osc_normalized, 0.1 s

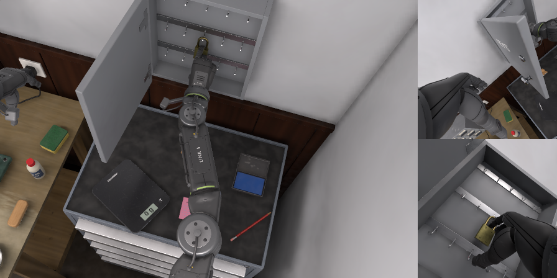R 853 -81 425, 79 15 -59, 60 -3 80, 42, tips 13 5 106, 13 82 105, 5 37 58, -8 34 51, -18 34 46. L 525 220 575, 0 0 -100, -100 0 0, 81, tips 13 10 103, 18 -89 104, 3 -89 105, -11 -90 102, -24 -88 86. Camera 170 -210 1351, 45 4 -89, 26 -96 9

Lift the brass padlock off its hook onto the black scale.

[0.000, 0.000, 0.000, 0.000, 0.000, 0.000, 0.35, 0.001, 0.015, 0.007, 0.001, -0.015, 0.006, 0.000, 0.000, 0.000, 0.000, 0.000, 0.000, -0.002, -0.001, -0.006, 0.000, 0.000, 0.000, 0.000, 0.000, 0.000, -1.00, 0.000, 0.000, 0.000, 0.000, 0.000, 0.000, 0.000, 0.000, 0.000, 0.000, 0.000, 0.000, 0.000, 0.000, 0.000]
